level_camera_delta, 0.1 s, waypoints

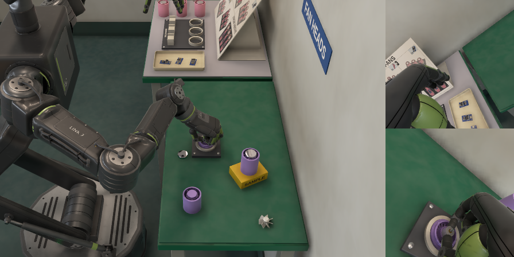R 42 930 923, 1 100 -1, 100 -1 -3, 4, tips 19 32 107, 18 57 109, 6 45 62, -10 43 56, -22 41 51. L -104 680 1309, 0 100 0, -100 0 -3, 96, tips 15 12 123, 21 -106 124, 4 -106 125, -13 -107 122, -28 -104 102. Camera 952, 0 69 73, 100 0 0

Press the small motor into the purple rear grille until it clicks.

R500501500500500502496t501519489i505476483m500499501r500500500l501499501 L501500500500500500500
